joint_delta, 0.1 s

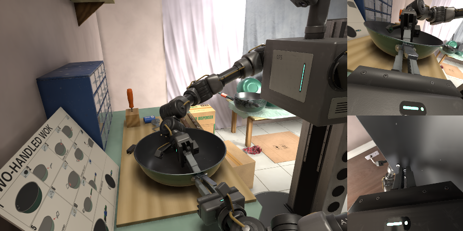R joints 68 -3 -76 54 -42 29 -36, 553 216 75, -19 93 -32, -11 -34 -93, 8. L joints 63 58 -101 86 19 51 -111, 546 247 63, 20 -98 -3, -98 -20 0, 14. Torso joints 596. Base. Camera 695 733 475, -14 -92 -36, -98 17 -5

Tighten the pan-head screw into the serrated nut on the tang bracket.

R501500500500500500501515 L500500500500500499499500 B500500500
